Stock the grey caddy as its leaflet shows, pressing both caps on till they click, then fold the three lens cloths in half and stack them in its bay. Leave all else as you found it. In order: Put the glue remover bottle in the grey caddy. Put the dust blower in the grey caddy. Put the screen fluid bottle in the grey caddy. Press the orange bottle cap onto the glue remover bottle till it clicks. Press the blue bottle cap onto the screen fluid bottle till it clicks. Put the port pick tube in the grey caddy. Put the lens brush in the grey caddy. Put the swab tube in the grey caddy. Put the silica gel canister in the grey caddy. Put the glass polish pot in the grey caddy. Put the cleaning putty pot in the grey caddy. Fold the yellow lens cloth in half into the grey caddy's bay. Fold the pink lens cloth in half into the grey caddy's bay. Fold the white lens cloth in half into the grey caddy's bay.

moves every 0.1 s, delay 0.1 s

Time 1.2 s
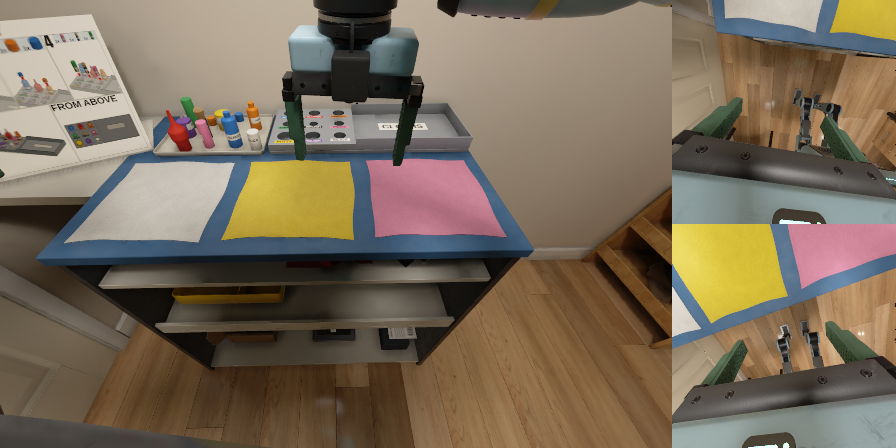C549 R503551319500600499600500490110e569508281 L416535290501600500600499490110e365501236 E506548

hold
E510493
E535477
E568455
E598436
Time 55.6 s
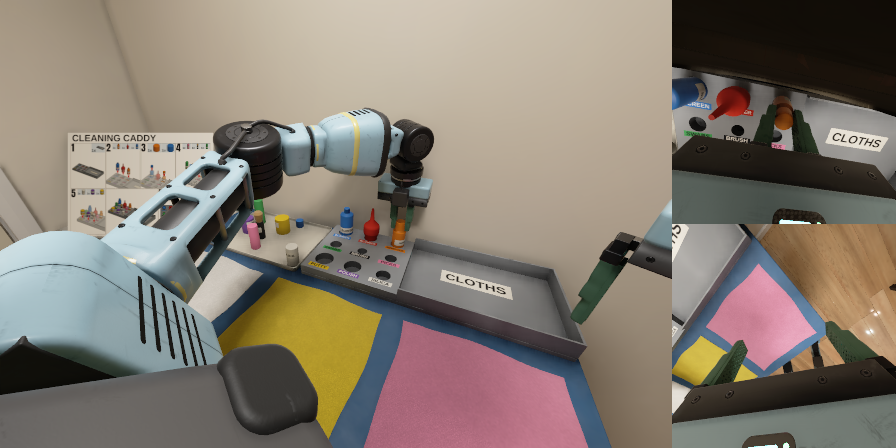C531 R569558282500600499557500418110e584515208 L538587390506599512590500457023e465533350 E555530

L499514501
L499514501
L500514500
L500515500
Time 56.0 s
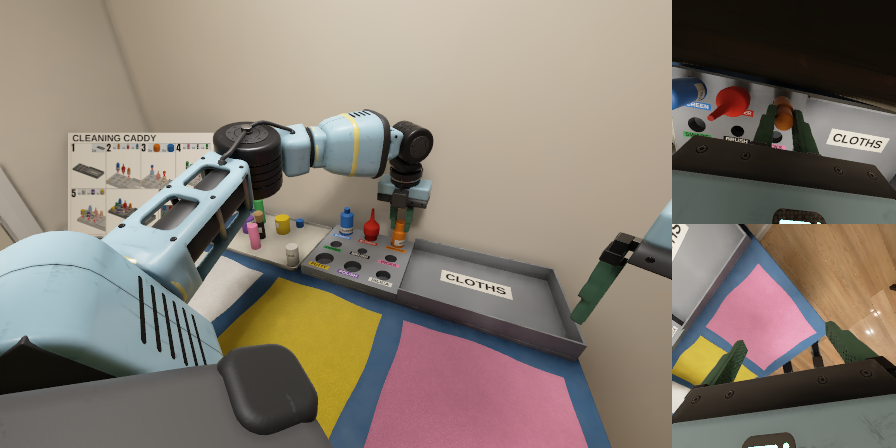C531 R569558282500600499557500418110e584515208 L537588390506599512590500457023e465533351 E555530

hold
L500516501
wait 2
L500517500
hold
L500516501498500501500
hold
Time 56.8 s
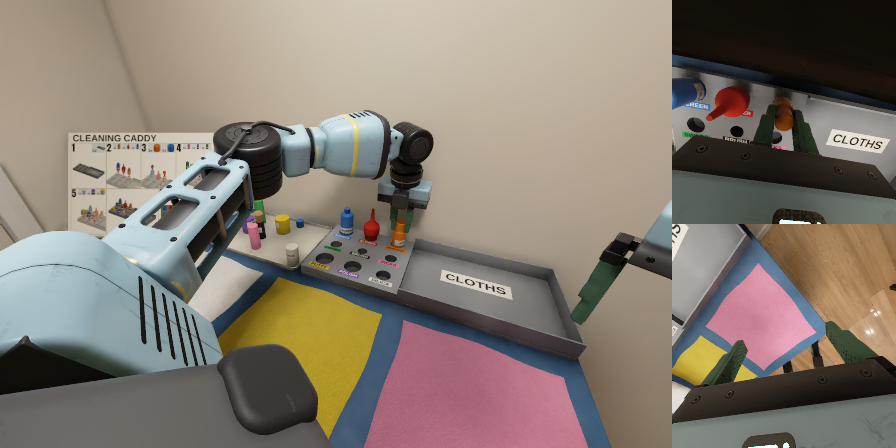C531 R569558282500600499557500418110e584515208 L538588390506599512590500457023e465533351 E555530

hold
L500516500
hold
hold
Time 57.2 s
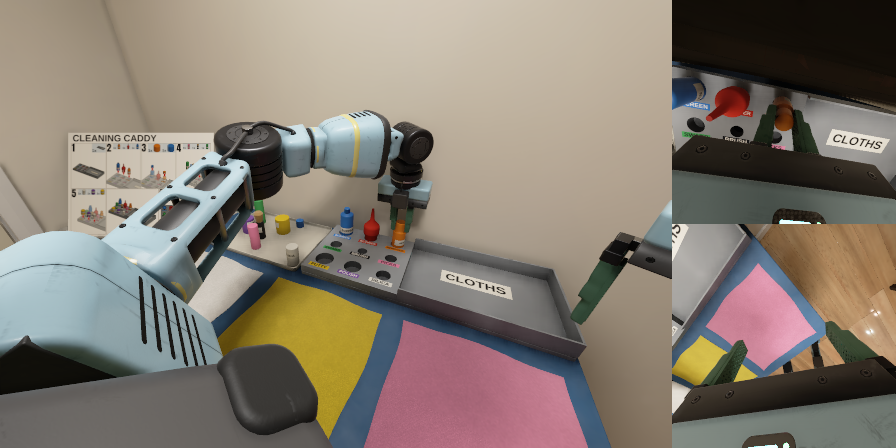C531 R569558282500600499557500418110e584515208 L538588390506599512591500457023e466533351 E555530

hold
hold
hold
hold
hold
L500515500
L500514500
L500512501
L500511501
hold
L500510500
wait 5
L499507500
L499505500
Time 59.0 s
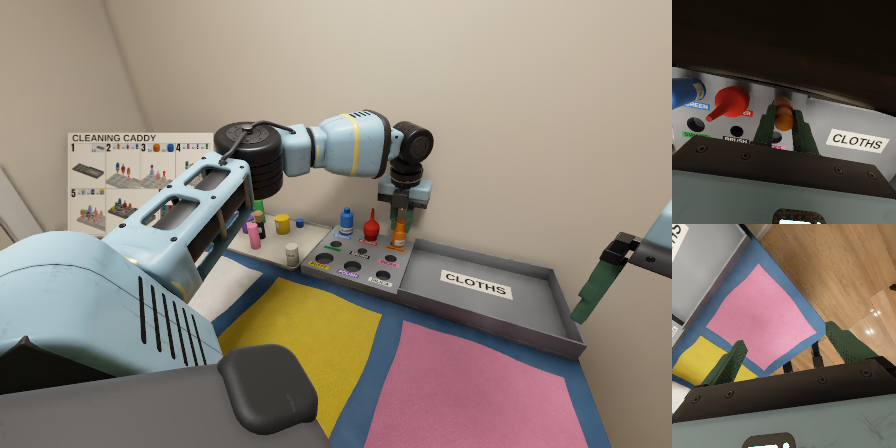C531 R569558282500600499557500418110e584515208 L538588390506599512590500457023e466533350 E555530

L500502501
L500500501
L500498500
L500497500
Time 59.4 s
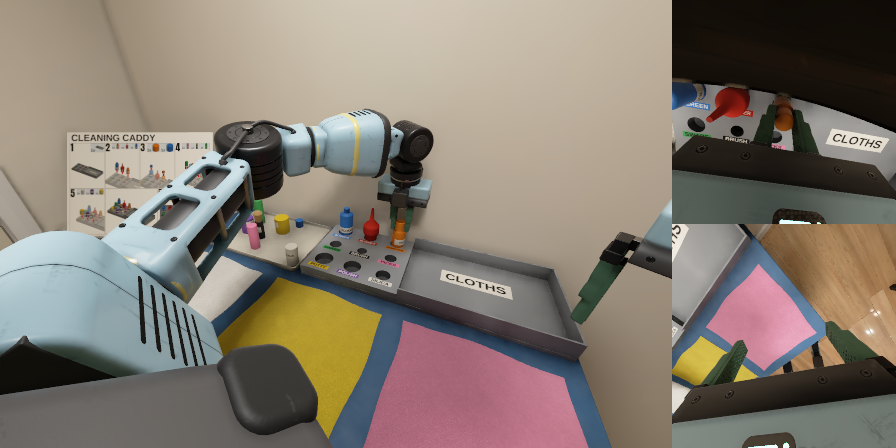C531 R569558282500600499557500418110e584515207 L537588390505599510590500457023e466533350 E555530

L500497500
L500497500
hold
hold
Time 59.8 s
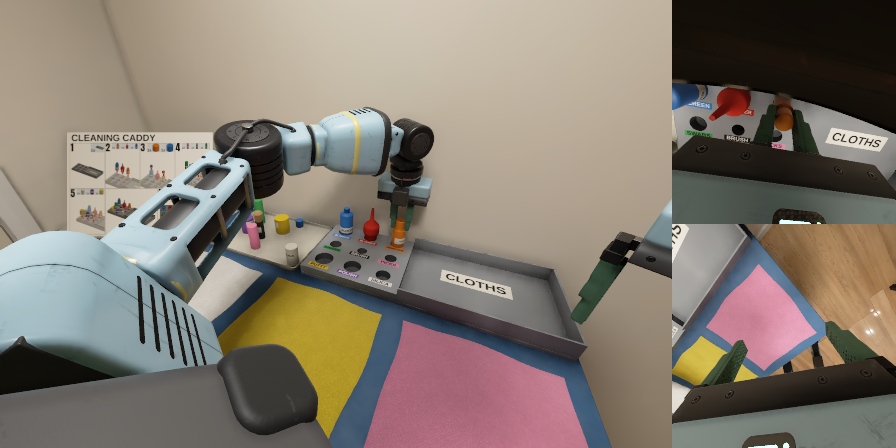C531 R569558282500600499557500418110e584515207 L537587390505599511590500457023e466532350 E555530

hold
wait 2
L500502500
L500503500
L500503500
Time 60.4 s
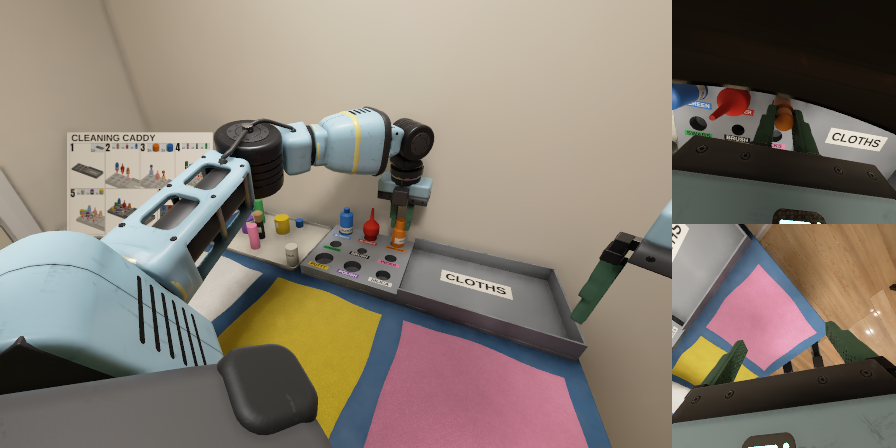C531 R569558282500600499557500418110e584515207 L537587390505599511590500457023e466532350 E555530

L500503500
hold
hold
hold
L500501500500500500517
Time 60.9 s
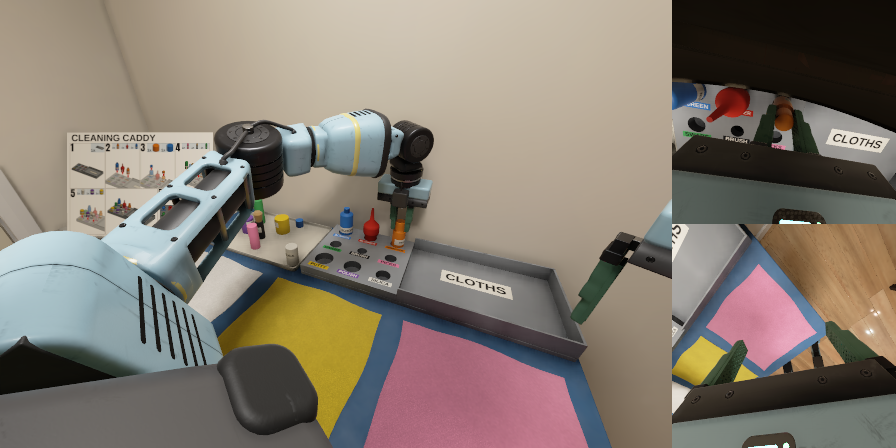C531 R569558282500600499557500418110e584515207 L537588390505599511590500457023e466533350 E555530

hold
hold
hold
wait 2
L500493500
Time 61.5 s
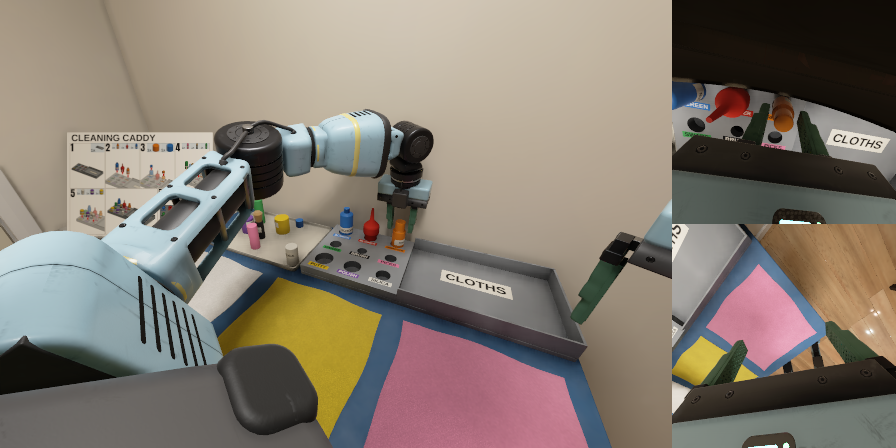C531 R569558282500600499557500418110e584515207 L537588390505599511590500457040e466533350 E555530

L498485500
L491477497501501500500
L481475494502501500500
L470481492503501499500
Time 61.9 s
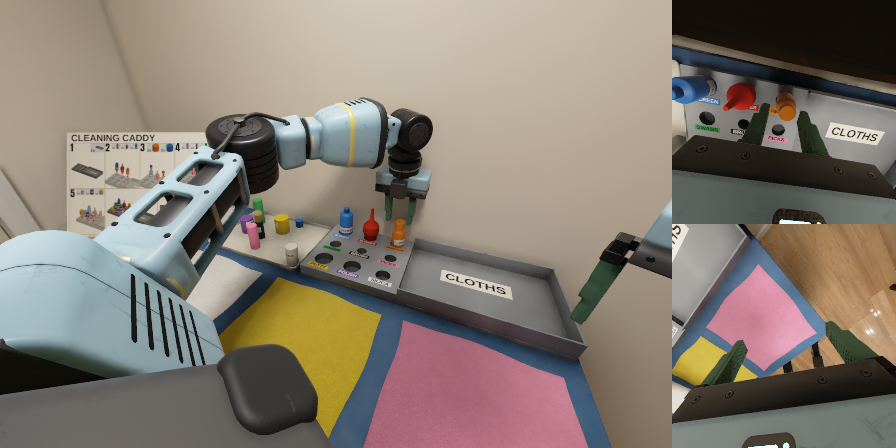C531 R569558282500600499557500418110e584515207 L535581389506599512590500457040e463530350 E555530

L462489492503502498500
L458494496502503499500
L458496503502503499500
L460498512501504499500
